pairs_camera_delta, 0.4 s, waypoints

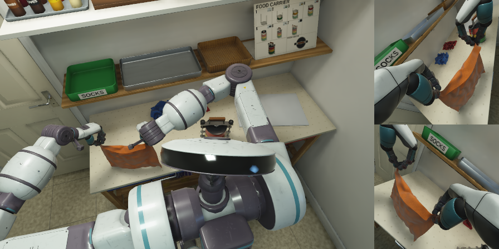R -201 85 1097, 3 58 81, -43 -73 53, 0, tips 22 51 152, 30 68 154, 6 65 152. L -448 92 1100, 2 58 81, -42 74 -52, 0, tips 21 -54 150, 30 -68 153, 6 -67 152. Base. Camera 2036, -2 -58 -81

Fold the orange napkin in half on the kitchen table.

R: position x=+0 y=-1 z=+0 rotation rx=+0.0 ry=+0.1 rz=-0.1 thumb thumb_x=+2 thumb_y=+21 thumb_z=-8 index index_x=-1 index_y=-16 index_z=-7 middle middle_x=+1 middle_y=-3 middle_z=-1 | L: position x=+0 y=-1 z=+1 rotation rx=-0.2 ry=+0.1 rz=+0.0 thumb thumb_x=+3 thumb_y=-16 thumb_z=-7 index index_x=-1 index_y=+14 index_z=-6 middle middle_x=+0 middle_y=+3 middle_z=-2 | base forward=+0 left=+0 turn_left=+0.0
